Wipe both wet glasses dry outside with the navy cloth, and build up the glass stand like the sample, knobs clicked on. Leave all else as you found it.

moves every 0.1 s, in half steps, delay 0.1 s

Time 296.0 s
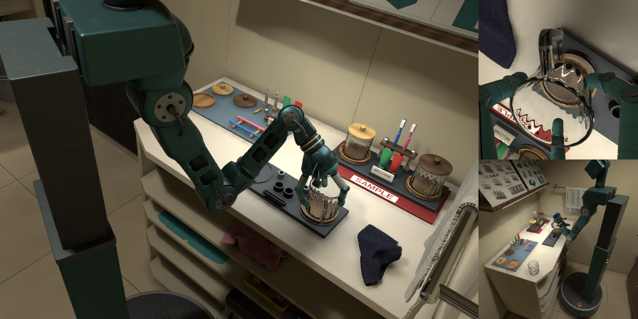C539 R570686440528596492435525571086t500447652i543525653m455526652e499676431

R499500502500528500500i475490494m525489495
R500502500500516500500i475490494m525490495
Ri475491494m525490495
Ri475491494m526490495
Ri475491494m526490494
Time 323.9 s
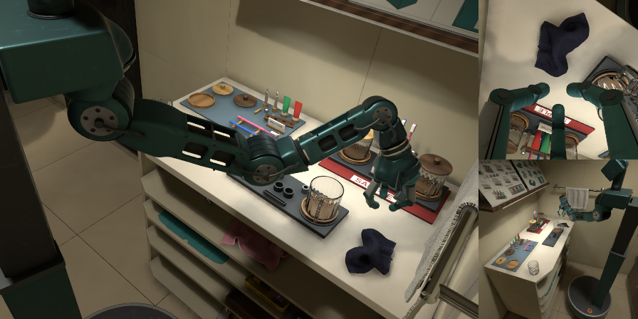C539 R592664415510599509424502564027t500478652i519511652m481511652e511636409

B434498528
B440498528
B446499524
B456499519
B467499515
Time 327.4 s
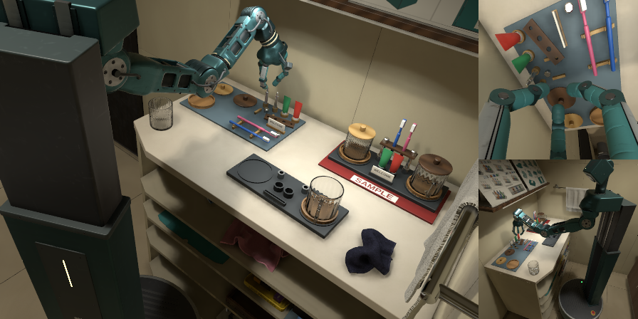C539 R536664553502599514400502499027t500478652i519511652m481511652e480636499

R514502519503488497500
R521504530505476495500
R527504541508462492500
R533504546510450490500
R533510548512444487500
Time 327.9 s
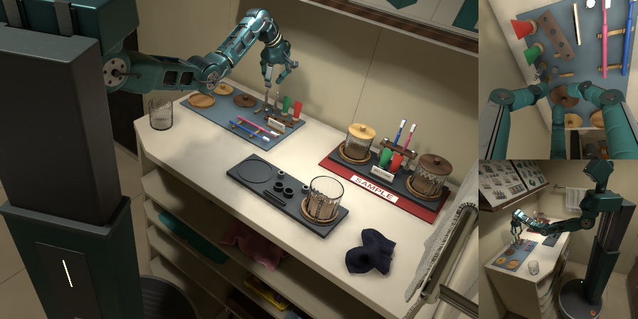C539 R540665559503599517402506483027t500478652i519511652m481511652e482633500

R532520544511446485500
R524534534512456487500
R517544523508468490500
R509540512505484493500
R503528505503494497500
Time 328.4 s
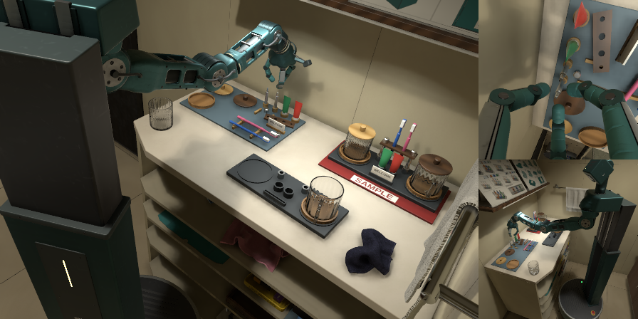C539 R548672570504596526419518444027t500478652i519511652m481511652e486630497

R498518502502498500500
R500510500
hold
hold
hold
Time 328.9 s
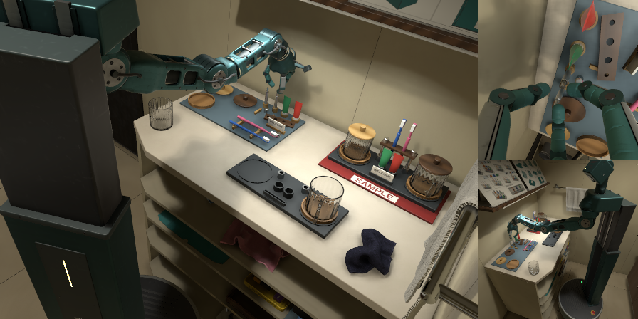C539 R548675570504596527420519443027t500478652i519511652m481511652e486631497

R502508498
R503518497
R502532498
R500542500
R500544500
R500536500
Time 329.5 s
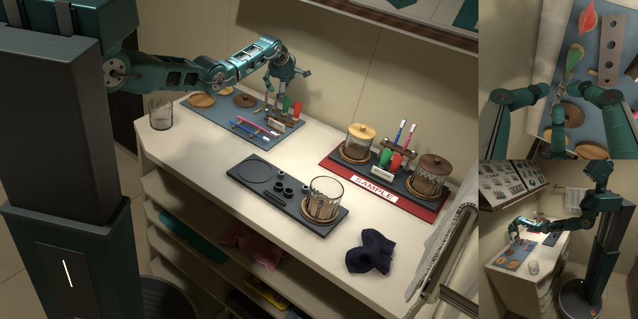C539 R548683570504596527420519443027t500478652i519511652m481511652e486632496

R500524500
R500516500
hold
hold
hold
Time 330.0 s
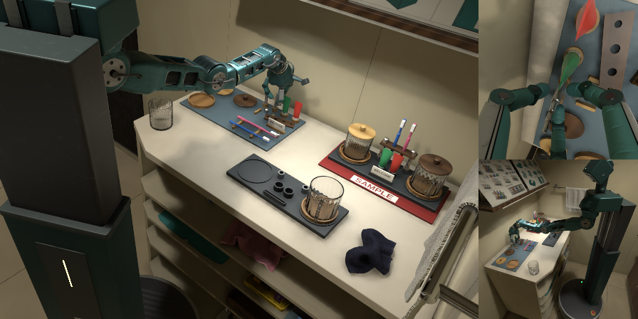C539 R548688570504596527420519443027t500478652i519511652m481511652e486631496

Rt500505500i496498500m504498500
hold
Rt500505500i496498500
Rt500505500i496498500m504498500
Rt500505500i496498500m504498500
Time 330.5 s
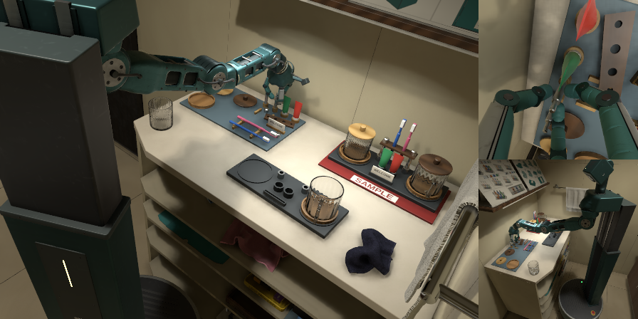C539 R548688570504596527420519443017t500484652i515509652m485509652e486631496

Rt500505500i496498500m504498500
Rt500505500i496498500m504498500
Rt500505500i496498500m504498500
Rt500503499i496498498m504498498
Rt500510494i487492492m513492492
